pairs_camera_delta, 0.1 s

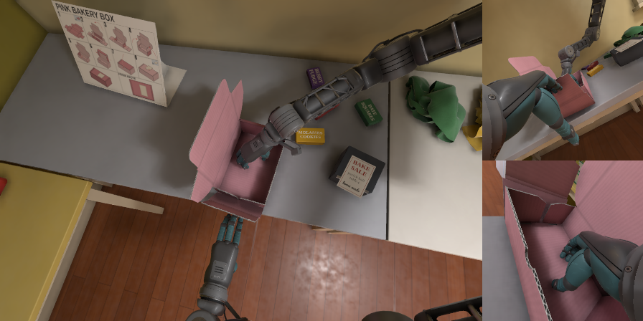R 49 4 785, 8 31 95, -93 36 -4, 51, tips 15 13 124, 21 80 125, 4 79 125, -12 80 122. L -15 218 623, 18 -22 96, -13 96 24, 96, tips 15 12 123, 21 -105 125, 4 -107 125, -13 -107 122. Base. Camera 1545, -9 -31 -95

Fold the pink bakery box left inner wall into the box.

R: position x=+2 y=+1 z=+2 rotation rx=-0.1 ry=-0.1 rz=+0.1 grip=+1 thumb thumb_x=+1 thumb_y=+0 thumb_z=+0 index index_x=+0 index_y=+0 index_z=+0 middle middle_x=+1 middle_y=+1 middle_z=+0 | L: position x=+1 y=+1 z=+0 thumb thumb_x=+0 thumb_y=+0 thumb_z=+1 index index_x=+0 index_y=-2 index_z=-1 middle middle_x=+0 middle_y=-1 middle_z=+0 ring ring_x=+1 ring_y=+0 ring_z=+0 | base forward=+0 left=+0 turn_left=+0.0
